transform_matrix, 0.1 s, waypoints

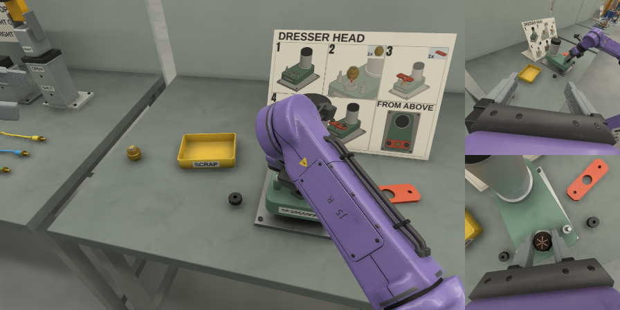R 477 -411 959, 39 -17 -90, -40 -92 0, 37. L 427 70 1171, 48 -79 -38, -87 -50 -5, 94. Base. Camera 71 -366 1391, 73 16 -67, 16 -98 -7
right matrix: 0.830 -0.400 0.388 0.477 -0.360 -0.917 -0.174 -0.411 0.425 0.004 -0.905 0.959; gripper: 0.037
left matrix: 0.151 -0.866 0.477 0.427 -0.356 -0.498 -0.791 0.070 0.922 -0.050 -0.383 1.171; gripper: 0.094
base: 0.000 0.000 0.000

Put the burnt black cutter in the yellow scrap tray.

right matrix: 0.825 -0.410 0.389 0.477 -0.370 -0.912 -0.175 -0.411 0.427 0.001 -0.904 0.963; gripper: 0.029
left matrix: 0.151 -0.866 0.477 0.427 -0.356 -0.498 -0.791 0.070 0.922 -0.050 -0.383 1.172
base: 0.001 0.000 0.001
